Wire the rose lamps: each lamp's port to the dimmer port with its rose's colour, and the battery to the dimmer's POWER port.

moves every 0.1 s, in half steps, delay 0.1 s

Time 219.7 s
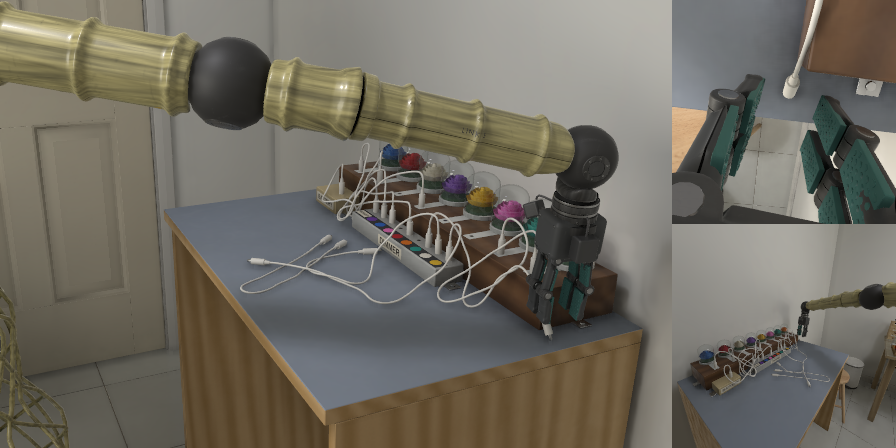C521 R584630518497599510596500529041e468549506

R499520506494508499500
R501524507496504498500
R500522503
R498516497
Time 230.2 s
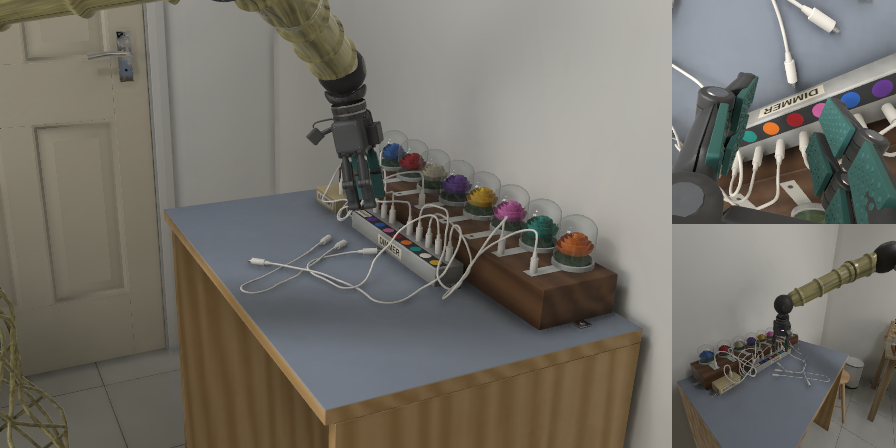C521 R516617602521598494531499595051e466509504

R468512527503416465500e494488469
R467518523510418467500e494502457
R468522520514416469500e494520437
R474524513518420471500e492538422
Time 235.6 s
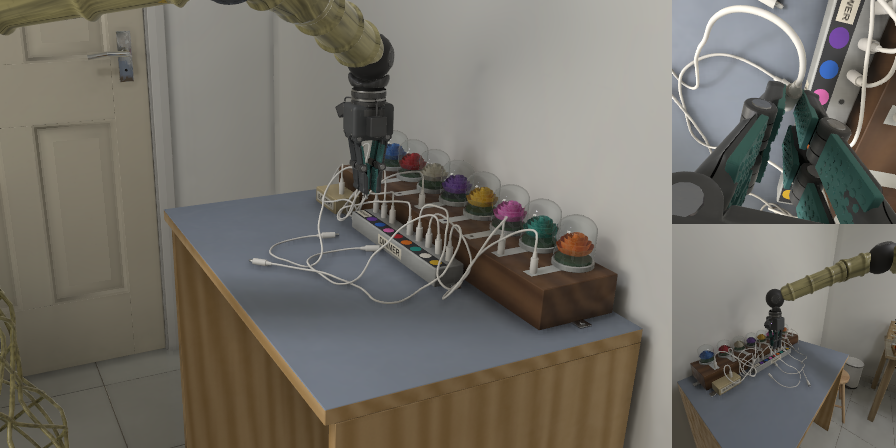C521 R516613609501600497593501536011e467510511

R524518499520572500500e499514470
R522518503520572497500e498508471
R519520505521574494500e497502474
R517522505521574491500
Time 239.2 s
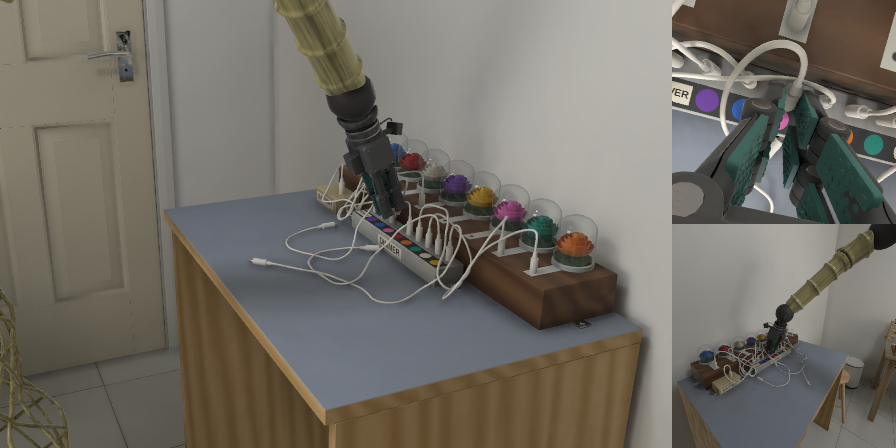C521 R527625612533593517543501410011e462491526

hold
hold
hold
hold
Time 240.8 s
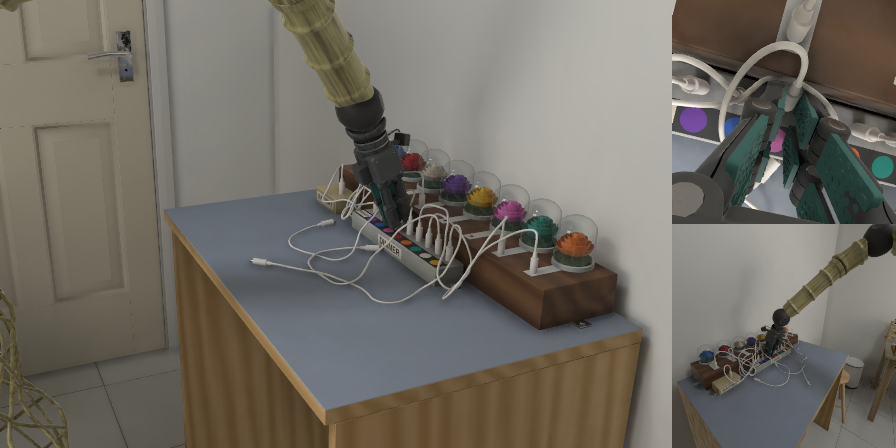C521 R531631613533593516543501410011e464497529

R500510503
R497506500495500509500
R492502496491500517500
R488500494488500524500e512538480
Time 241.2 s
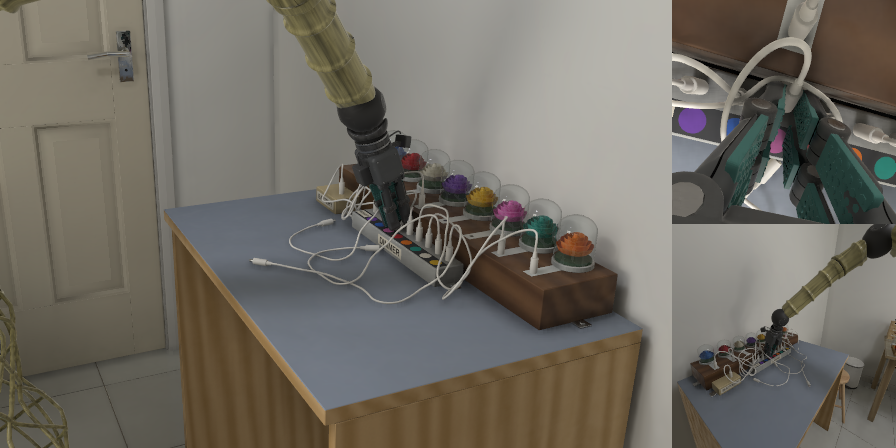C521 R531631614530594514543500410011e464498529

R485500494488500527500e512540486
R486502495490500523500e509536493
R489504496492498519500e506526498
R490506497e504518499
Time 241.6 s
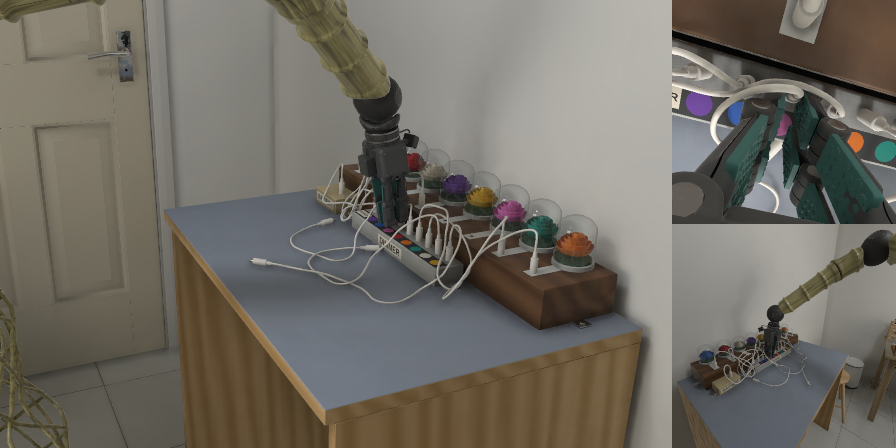C521 R529630613515599507543500410011e466505526

hold
R494506499
hold
hold
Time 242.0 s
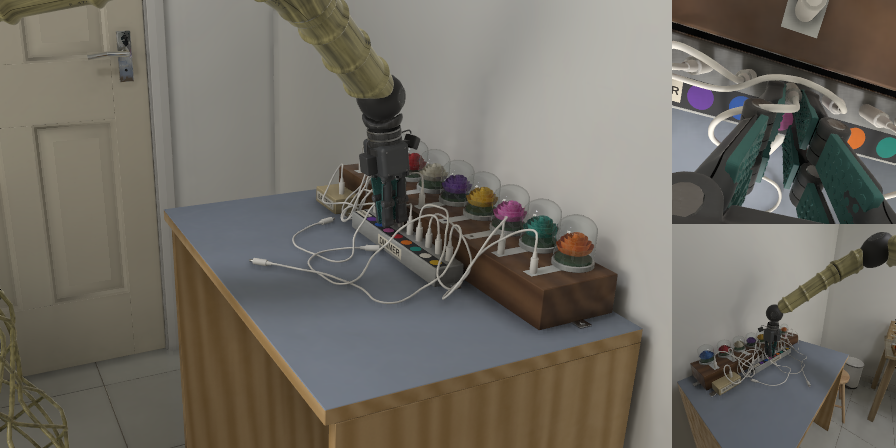C521 R529630612512599506543500410011e466506526

hold
R496512498502500496500
R493516498504500489500
R493518498505500491500
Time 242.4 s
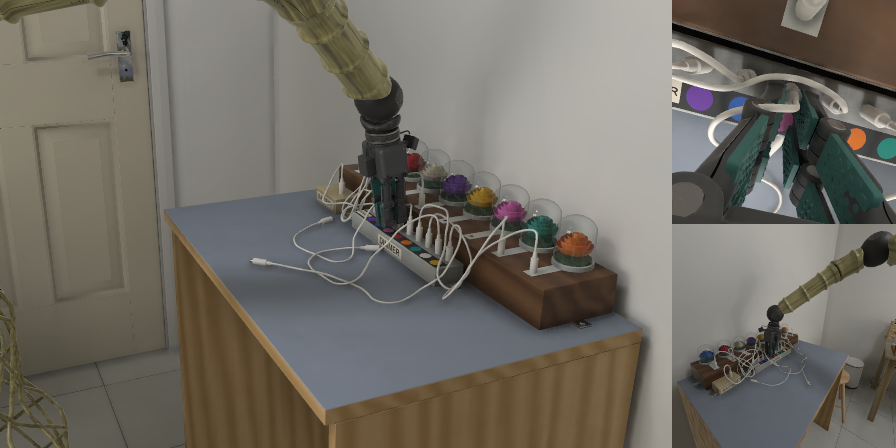C521 R528631612515599508543500410011e466505526

R494520499
R501520502498500504500
R505522503495500509500
R501526502
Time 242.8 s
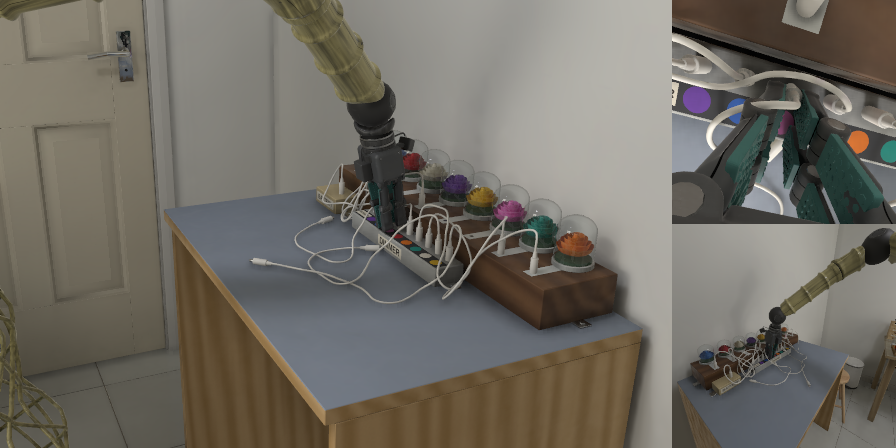C521 R528632612518598509543500410011e466503526

R497532500500498503500
R497532500
R497528500498500504500
hold
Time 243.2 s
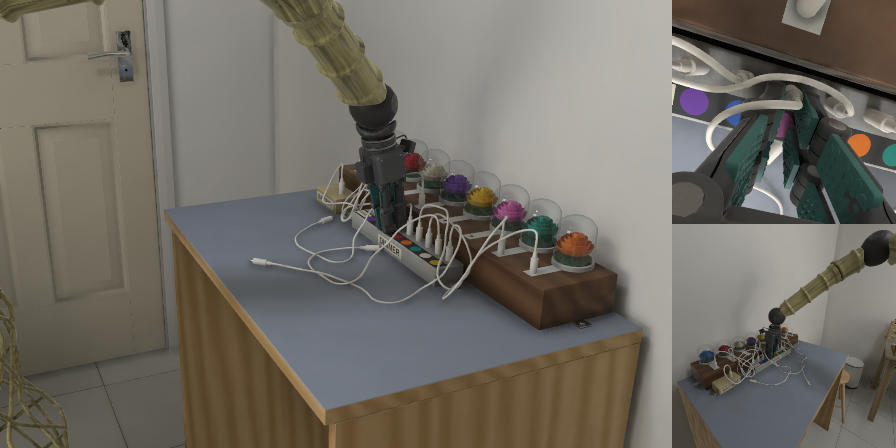C521 R528633612518598509543500410011e466505526

hold
R497510500498500504500
R497498500497500505500
R498496501
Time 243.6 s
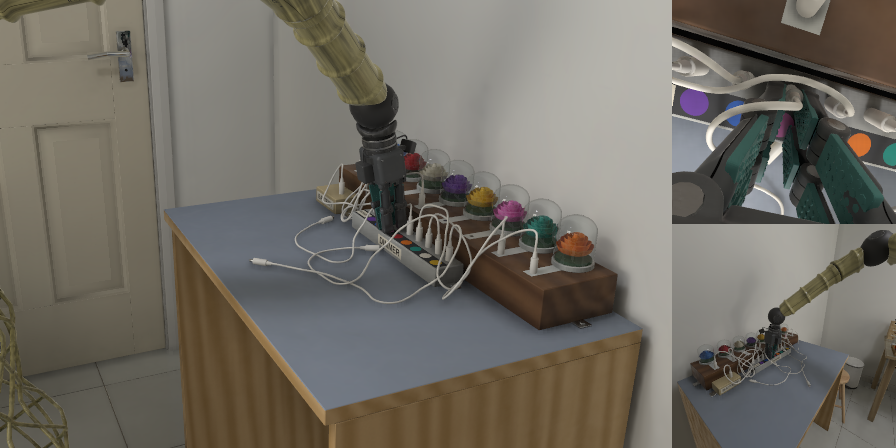C521 R528633612517598509543500410011e466505527

hold
hold
R497496500501498502511
hold
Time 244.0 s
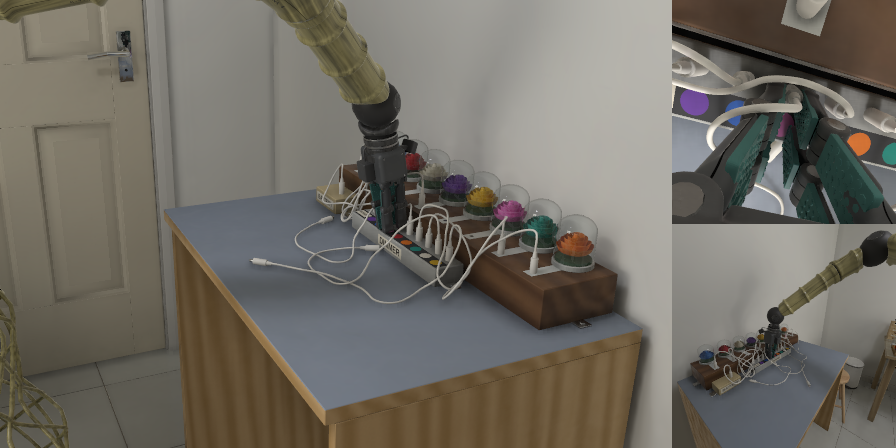C521 R529633612516599507543500410011e466505527

R497496500500500500500
hold
R498494501
R496486498e499492488
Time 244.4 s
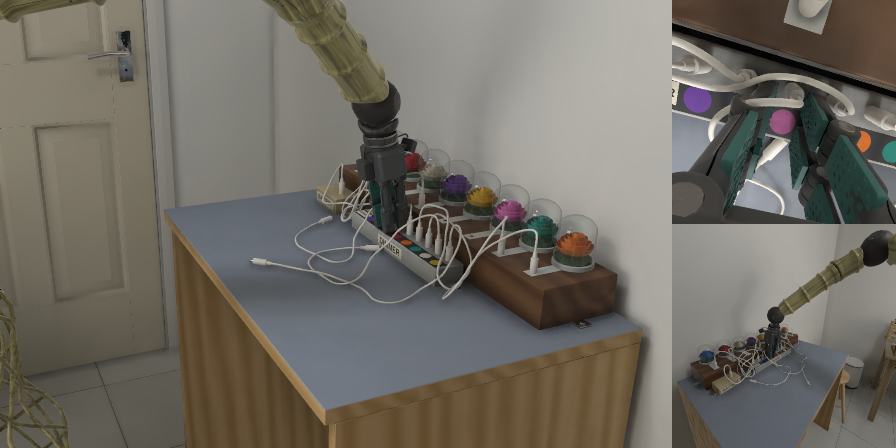C521 R528632612515599508543500410022e466505527

R487470493e495478481
R476456488e492462476
R475456487500494500500
R479468486500482500500
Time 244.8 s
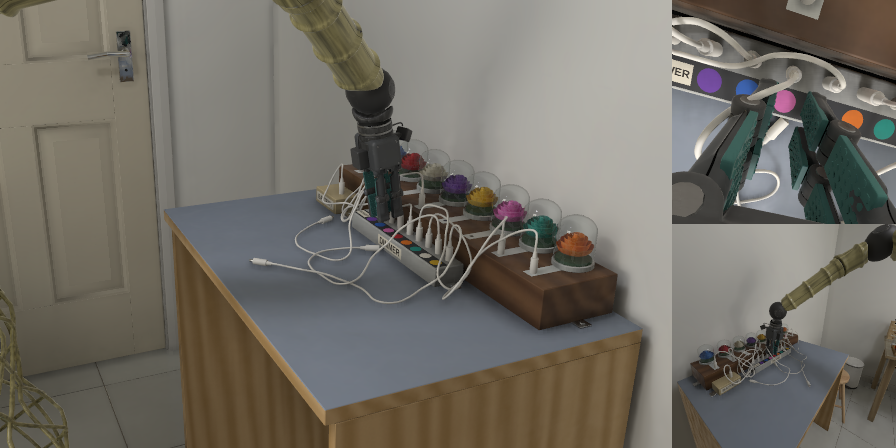C521 R525626611515599508543500410022e465500523

R485480484500464500500
R491482482501444502500
R494482479498430504529e505528435
R496482478495424504500e507536444
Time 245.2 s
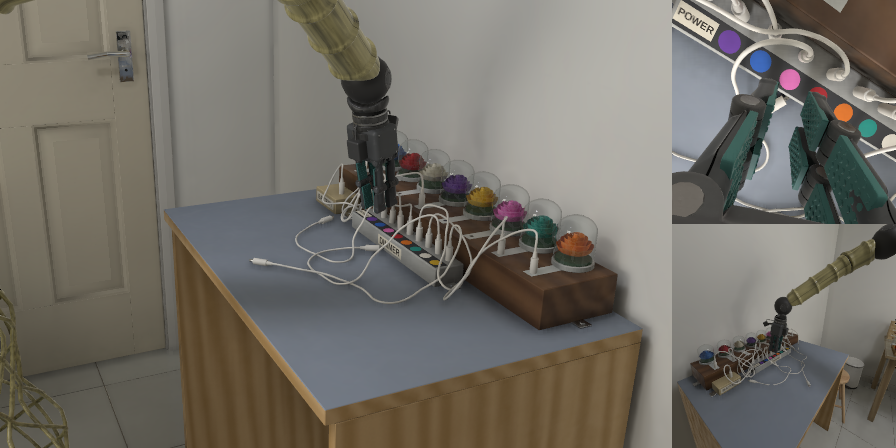C521 R522620607512599512571500429023e464497514

R496482482488422507500e506530475
R496482488479418509500e505520506
R494484492471418508500e504506538
R493488495466420502500e502496554
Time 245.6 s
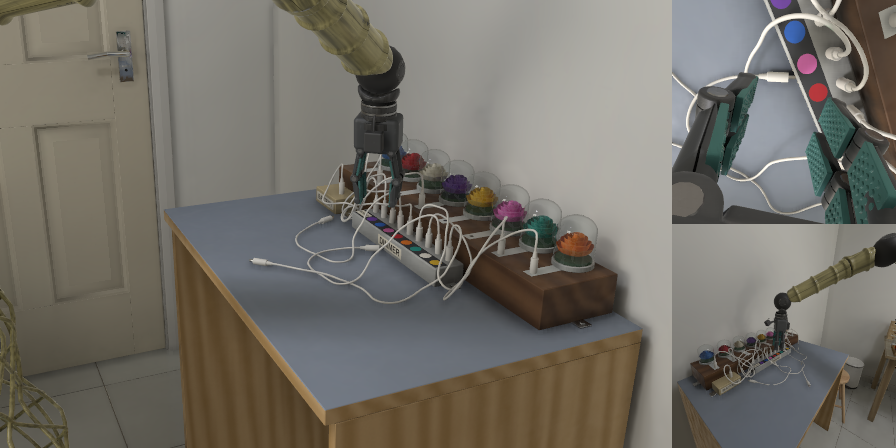C521 R521616603502600507597500475051e465503508

R492496499465422497500e498488560
R493504501465420492500
R494512505467420487500e494480558
R493516508468420482500e493480549
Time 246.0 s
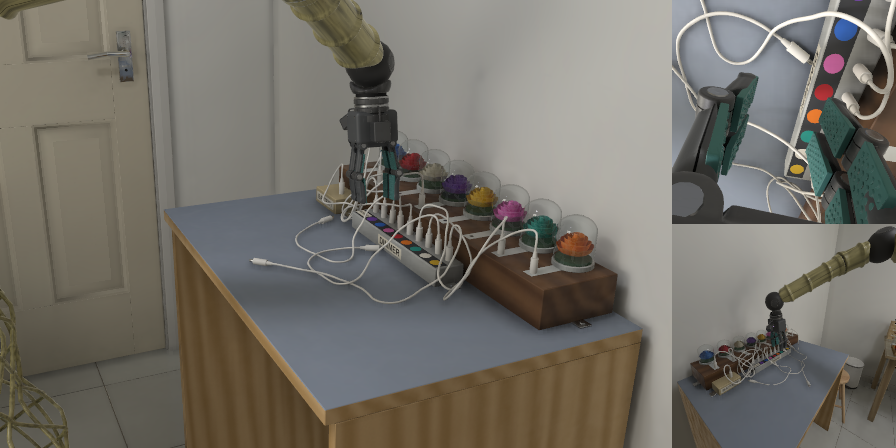C521 R520615602506599484594500534051e465501519

R495520509472420477500e490474543
R493520511477420474500e489468534
R493520511482420471500e487466523
R495522509485420468500e489470511
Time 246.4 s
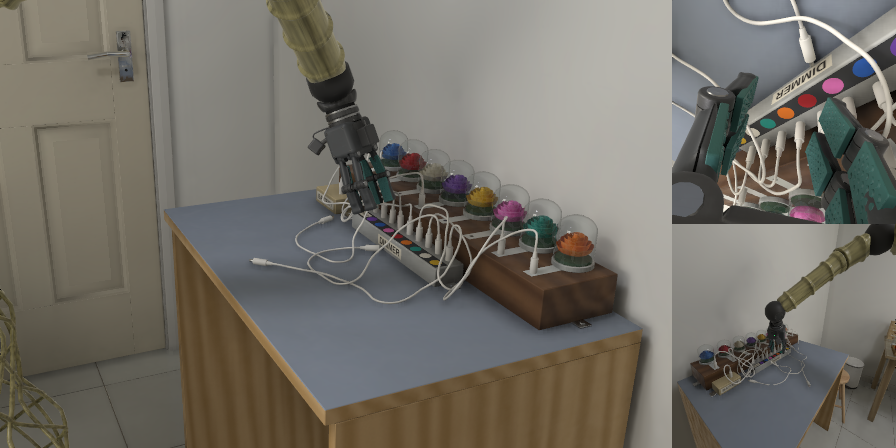C521 R518620604539589477551500586051e464496528

R495522509490426467500e493478501
R495518509495434468500e499490486
R495514507500446474500e503502475
R497510502502464483500e505508473
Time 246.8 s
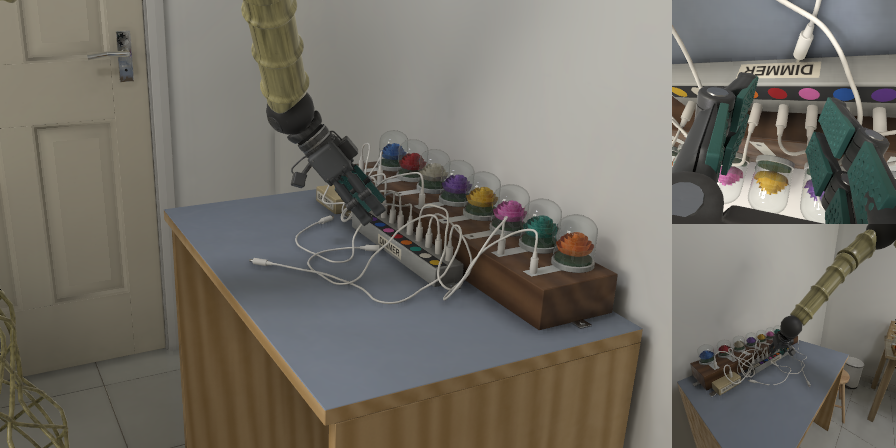C521 R517624606566575500499501600051e462491529

R498506501503482490500
R498502501502494496500
hold
hold
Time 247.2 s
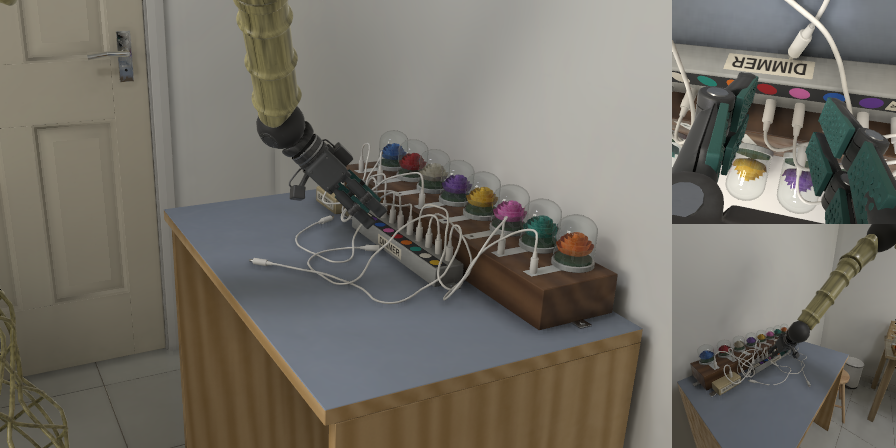C521 R517625607570571509487500599051e463493525

hold
hold
R500500500
R502500499
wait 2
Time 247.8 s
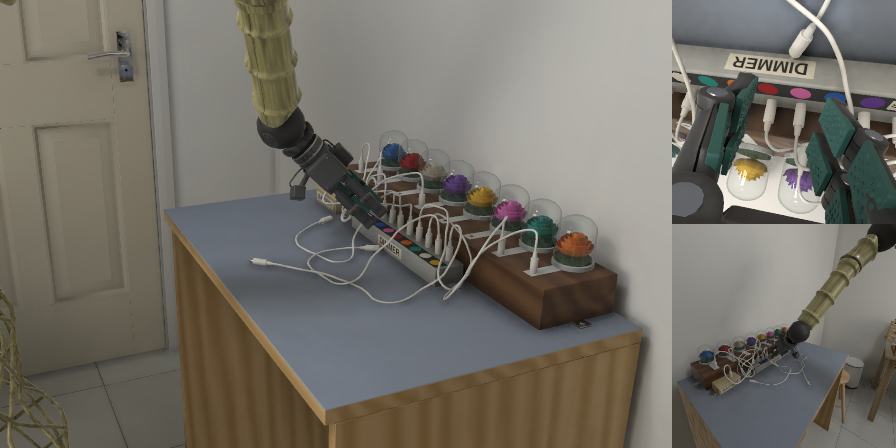C521 R517625606570571509487500599051e463493525

hold
R498500501500500500475
hold
hold
hold
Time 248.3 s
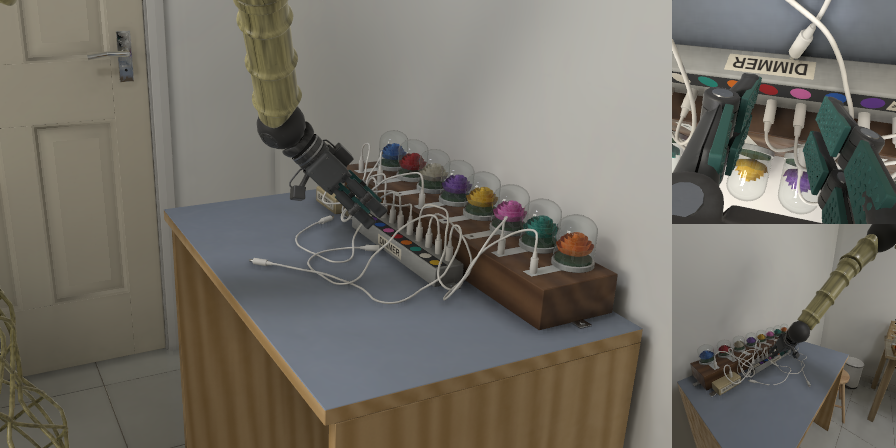C521 R517626606570571509487500599037e463493525

hold
hold
R500512500500494497500
R498534501501482492500
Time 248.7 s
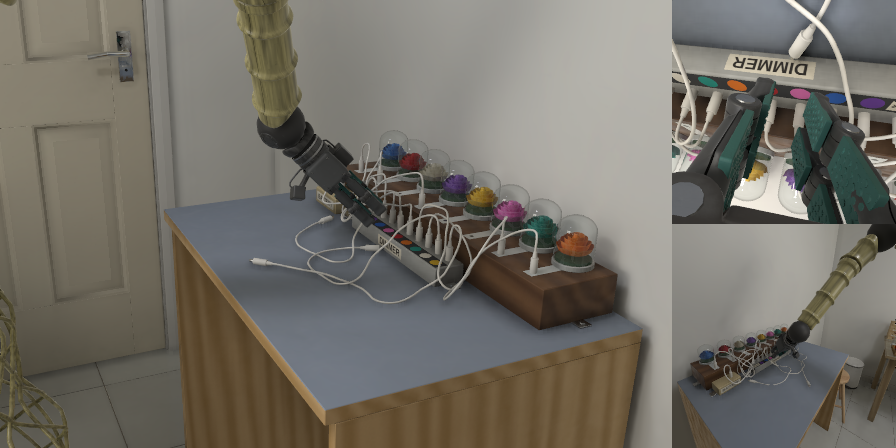C521 R517626607570571510486500599026e463493525

R496548501503478490500
R497546500502484493500
R498538501501492494500e511542489
R498530501500496497500
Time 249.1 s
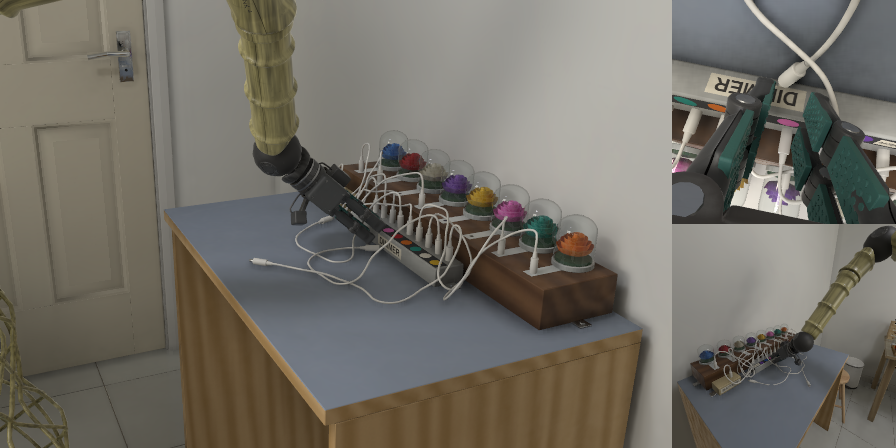C521 R517635607572567519474500597026e465501523

R500522500
R499516498
R497508500
R500504500500500500484
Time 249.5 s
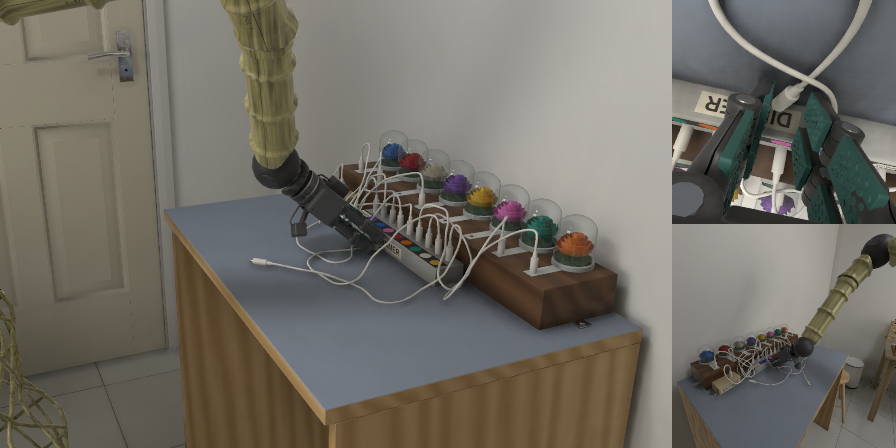C521 R517639607572566520473500596026e467506522

hold
hold
R500502503500500500497
R498502501
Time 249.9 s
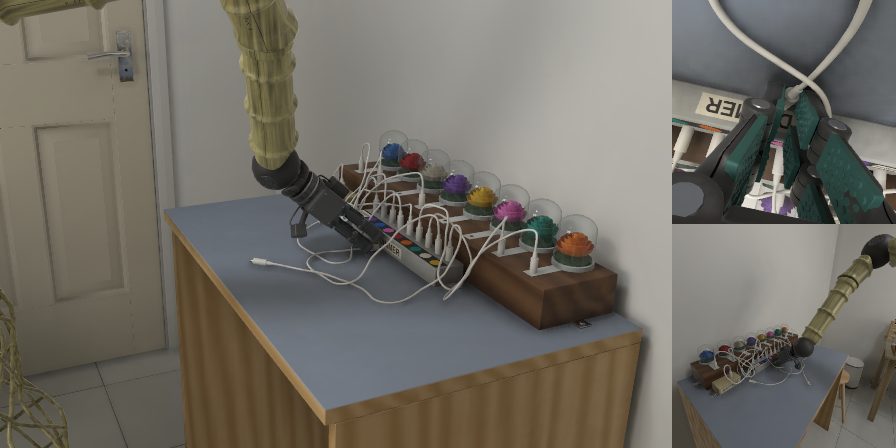C521 R517640607572566520473500596011e467507522

R490500497498500504500
R482498494499500508500
R477498493497500510500
R479500493497500510519
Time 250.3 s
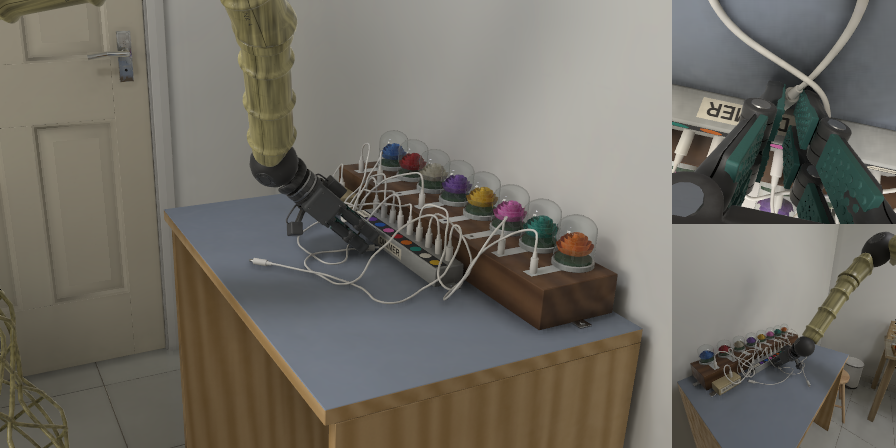C521 R514640606570569520473500596011e466505522

R488500497
R496500498
hold
hold
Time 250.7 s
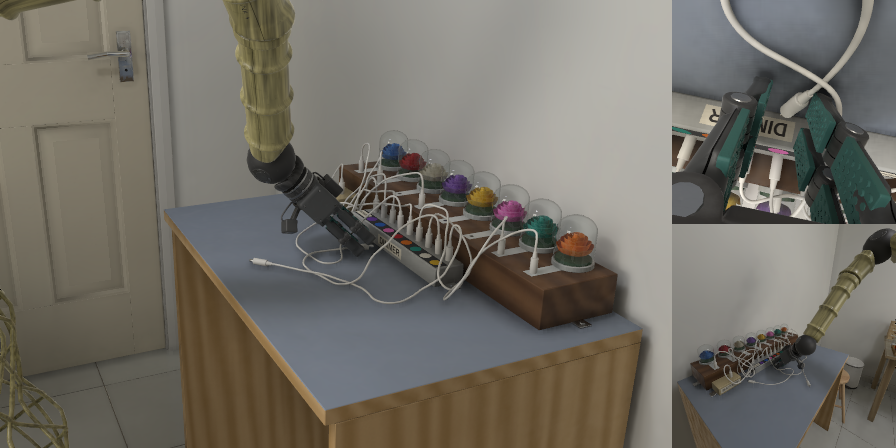C521 R512640605568571519473500596030e466503522

hold
hold
hold
hold
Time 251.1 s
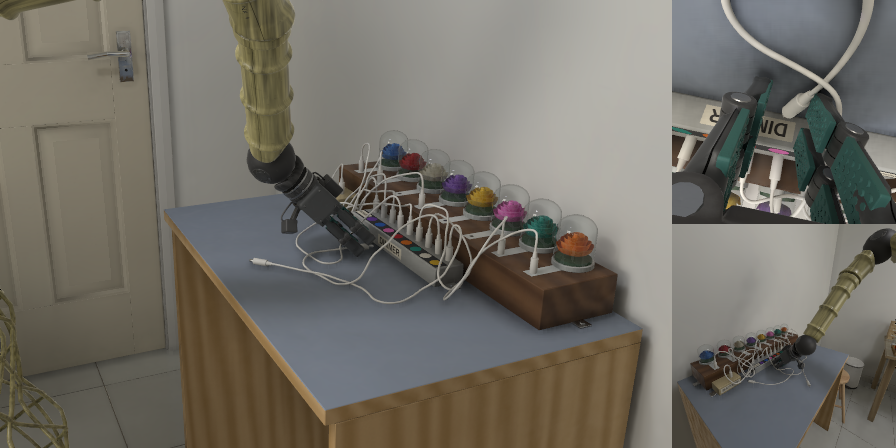C521 R512640605568571519473500596030e466503522

R507500509500514500500
R515498516500526500500
R512502516500520500500
R505504506500510500500
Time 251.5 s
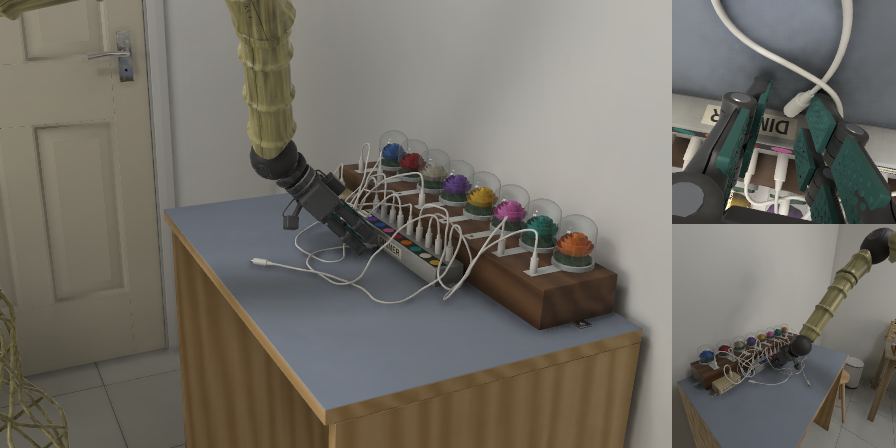C521 R514639607569571511484500599030e466503527

R502504499
hold
R500506500
R500506500499500498470e502508496
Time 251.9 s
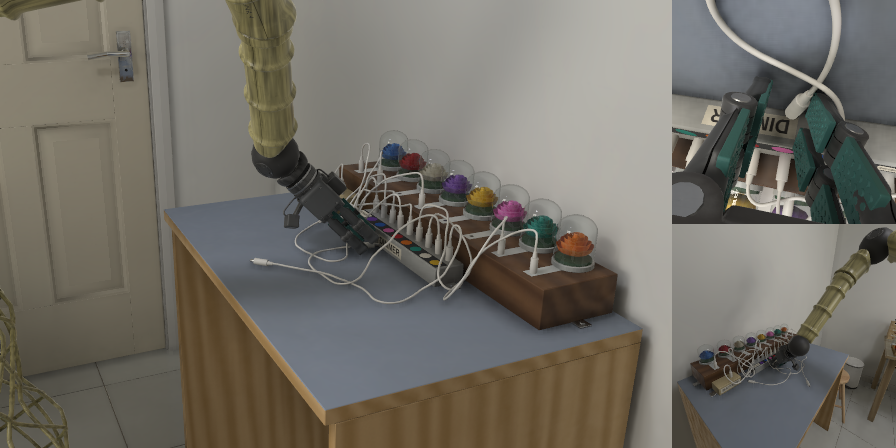C521 R514640607570571510487500599030e466504529

hold
hold
hold
hold
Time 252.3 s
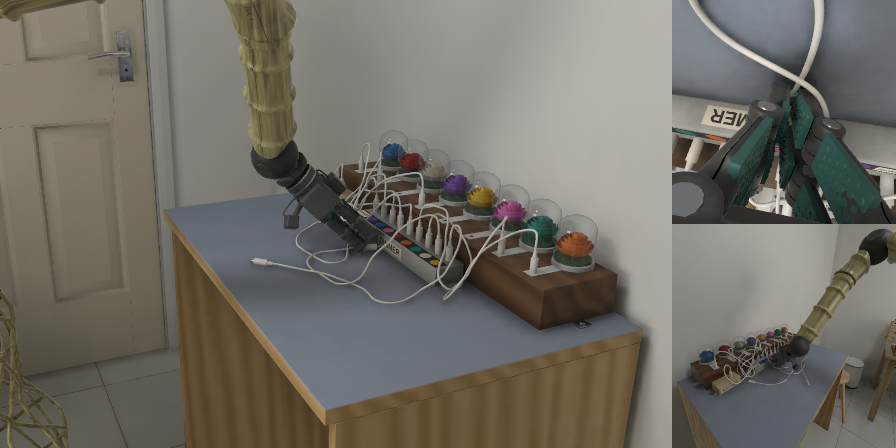C521 R514640607570571509487500599005e466504529

hold
R489500499500502500500
R478498497500506500500
R473498498498506501500
R473498498498506501526
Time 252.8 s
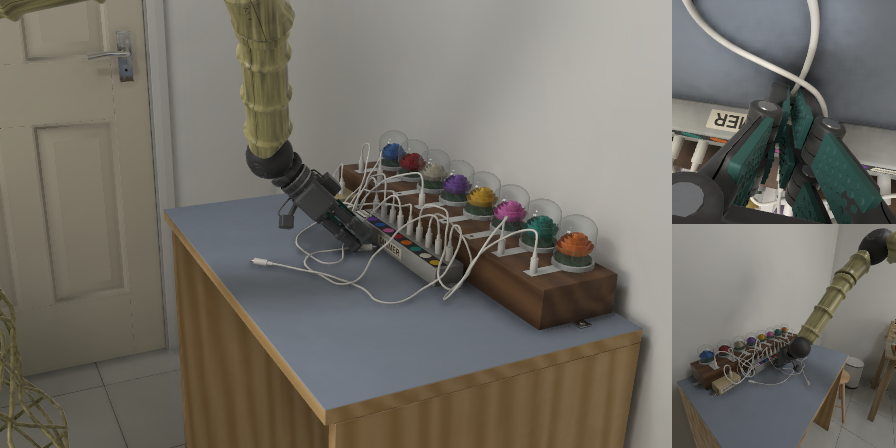C521 R511640607570571507489500599005e466504529

R484500500500504500500
hold
R500500500
R498498501500500500504
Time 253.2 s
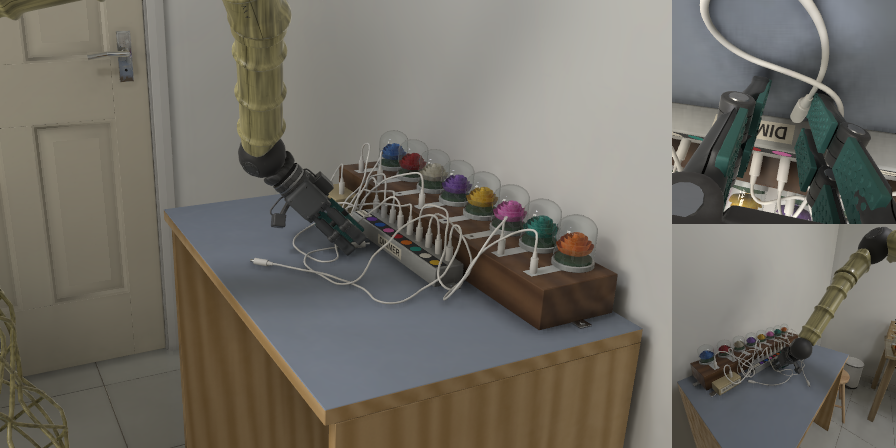C521 R509640607570571506492500600032e465503530

R498490501
R500482503e498488491
R505480503
R511484501
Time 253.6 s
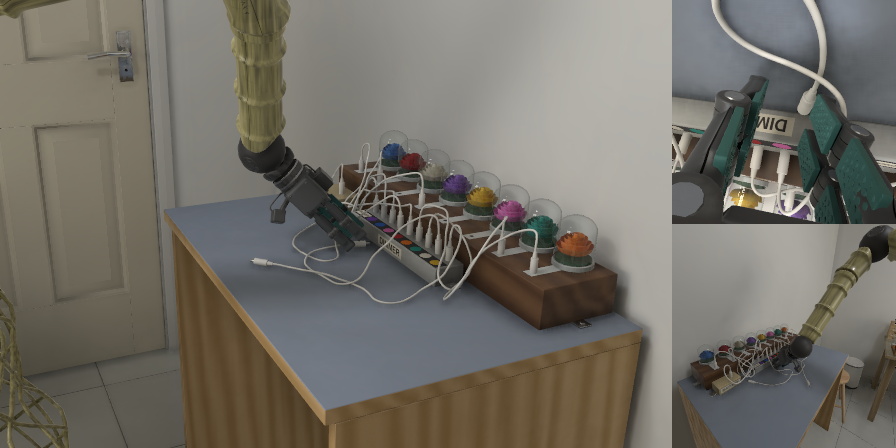C521 R509637607570571506492500600036e465502530

R508492501
hold
hold
hold
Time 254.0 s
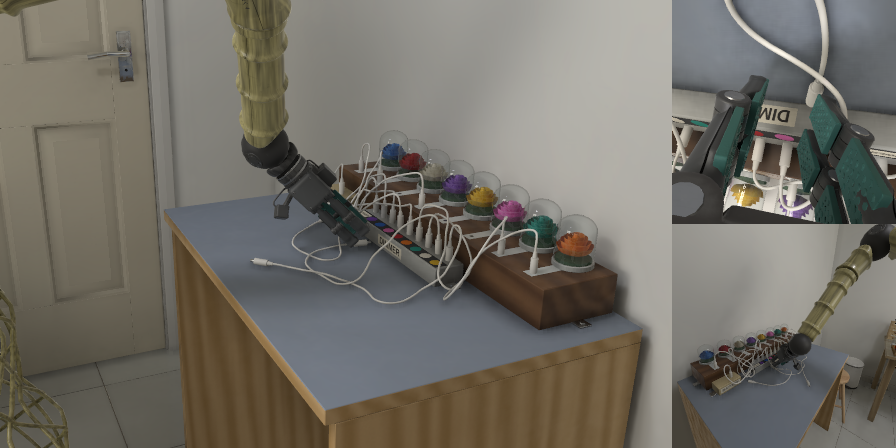C521 R510636607570571506492500600036e465501529

hold
hold
hold
hold
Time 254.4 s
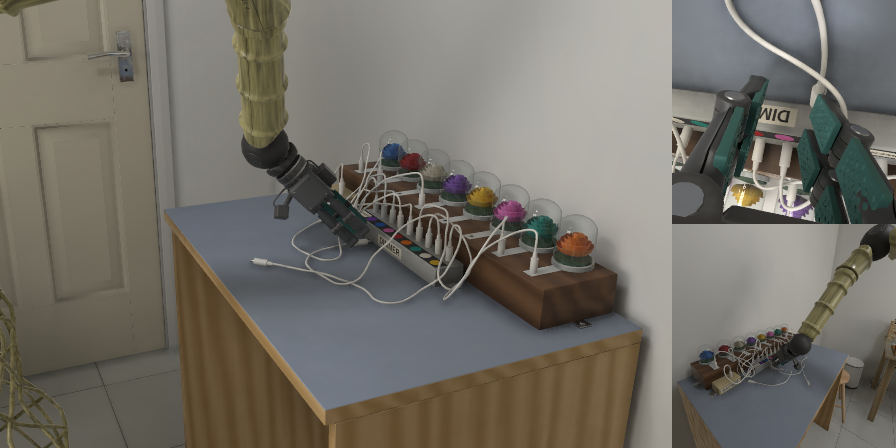C521 R510636607570571506492500600036e465501529

R500498513500486500500
R503498523500474500496
R510498523500470500500
R518500519501470502500e503504478
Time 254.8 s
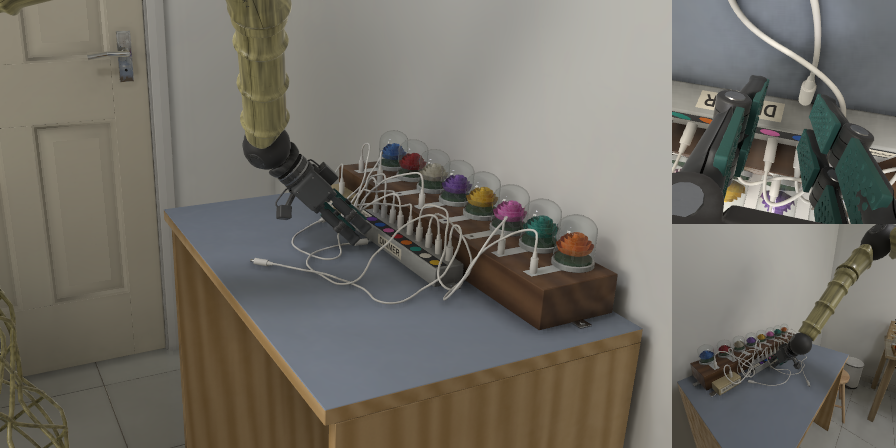C521 R511635610569571514480500598032e465500529

R513500510501480502500
R504500502
hold
hold
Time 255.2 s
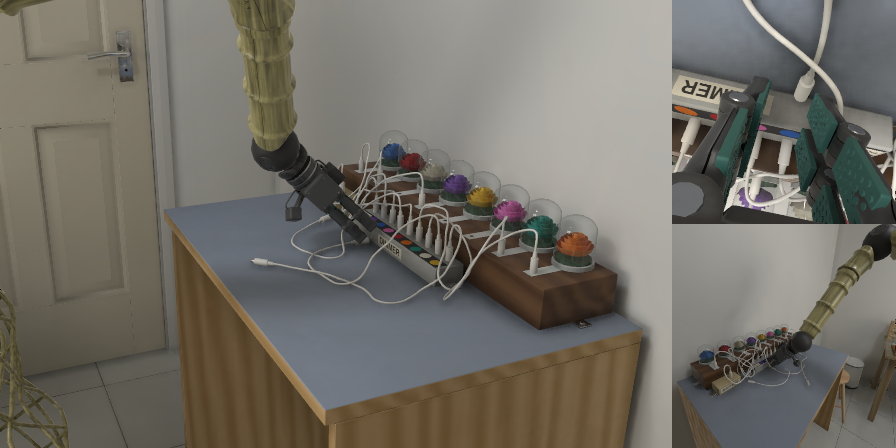C521 R513635612566571523468500595032e465500526

hold
hold
R503500513504494489497
R504502522507490479500
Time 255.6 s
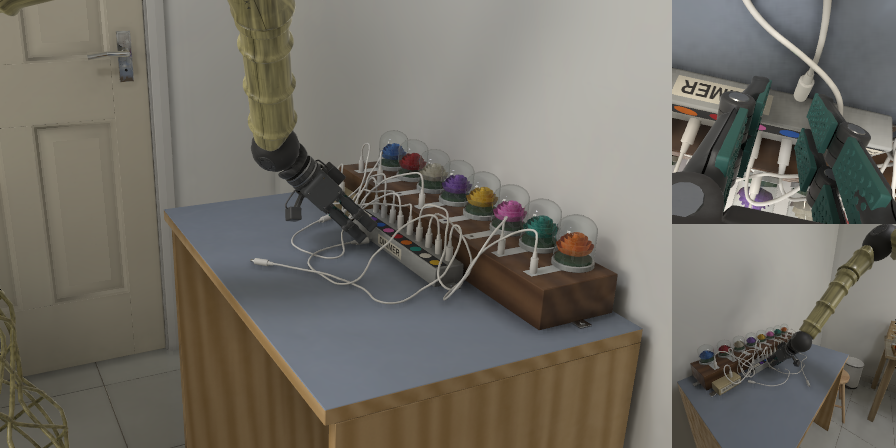C521 R513635612567570523468500595031e465500525

R504512515506492485500
R502518506
R500520503
R498516501
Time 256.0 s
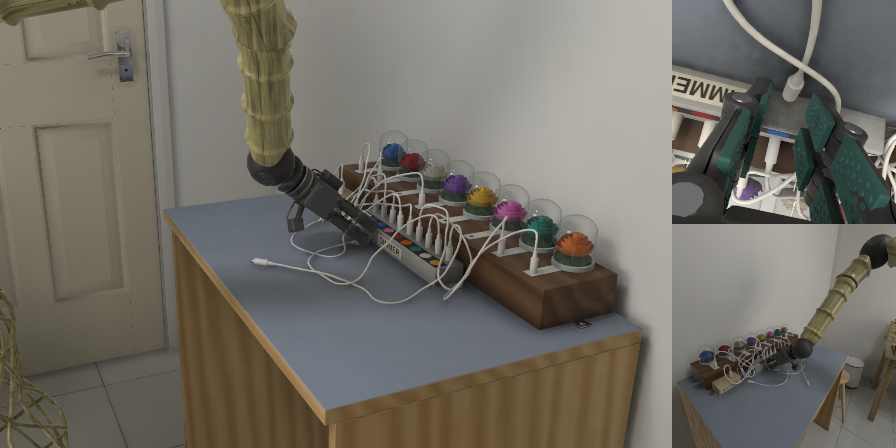C521 R514638615572564529463499593029e467507524

R498510501
hold
R502506499500500500471
hold
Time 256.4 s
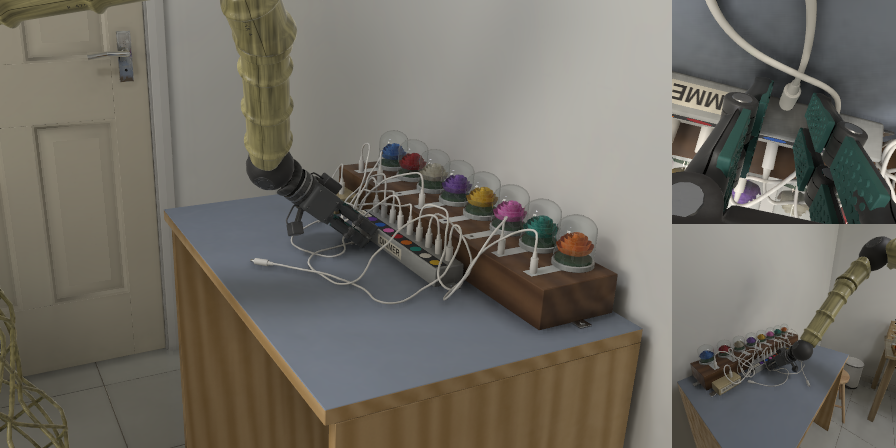C521 R514639615572563529463499593029e467509525

hold
R500504503
hold
hold
